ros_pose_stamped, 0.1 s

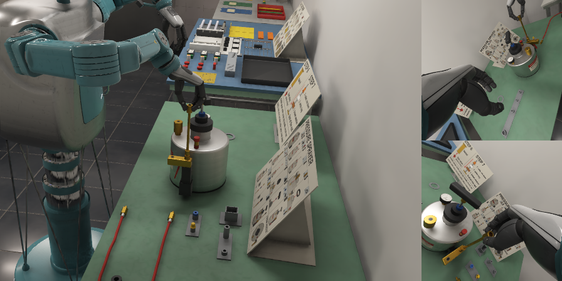R 460 -97 332, 3 0 -100, 94 34 3, 8, tips 15 36 124, 24 59 125, 7 59 125. L 335 337 384, 0 0 -100, -87 50 0, 39, tips 15 -20 124, 23 -74 126, 6 -74 125. Base. Camera 604 -1276 868, -5 88 -48, 99 10 6
right_pose: {position: {x: 0.4602, y: -0.0972, z: 0.3319}, orientation: {x: 0.575, y: 0.818, z: 0.009, w: 0.010}}
right_gripper: {position: 0.0083}
right_thumb: {thumb_x: 0.0154, thumb_y: 0.0358, thumb_z: 0.1240}
right_index: {index_x: 0.0236, index_y: 0.0589, index_z: 0.1252}
right_middle: {middle_x: 0.0066, middle_y: 0.0593, middle_z: 0.1248}
left_pose: {position: {x: 0.3355, y: 0.3367, z: 0.3842}, orientation: {x: 0.500, y: -0.866, z: 0.000, w: 0.001}}
left_gripper: {position: 0.0392}
left_thumb: {thumb_x: 0.0154, thumb_y: -0.0200, thumb_z: 0.1244}
left_index: {index_x: 0.0233, index_y: -0.0740, index_z: 0.1255}
left_middle: {middle_x: 0.0064, middle_y: -0.0743, middle_z: 0.1253}
base: {forward: 0.0000, left: 0.0000, turn_left: 0.000}

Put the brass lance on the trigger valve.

right_pose: {position: {x: 0.4605, y: -0.0964, z: 0.3279}, orientation: {x: 0.575, y: 0.818, z: 0.001, w: 0.001}}
right_gripper: {position: 0.0000}
right_thumb: {thumb_x: 0.0170, thumb_y: 0.0524, thumb_z: 0.1181}
right_index: {index_x: 0.0219, index_y: 0.0510, index_z: 0.1226}
right_middle: {middle_x: 0.0062, middle_y: 0.0513, middle_z: 0.1213}
left_pose: {position: {x: 0.3352, y: 0.3370, z: 0.3843}, orientation: {x: 0.500, y: -0.866, z: 0.000, w: 0.001}}
left_gripper: {position: 0.0396}
left_thumb: {thumb_x: 0.0153, thumb_y: -0.0201, thumb_z: 0.1244}
left_index: {index_x: 0.0233, index_y: -0.0741, index_z: 0.1255}
left_middle: {middle_x: 0.0064, middle_y: -0.0744, middle_z: 0.1253}
base: {forward: 0.0000, left: 0.0001, turn_left: 0.000}
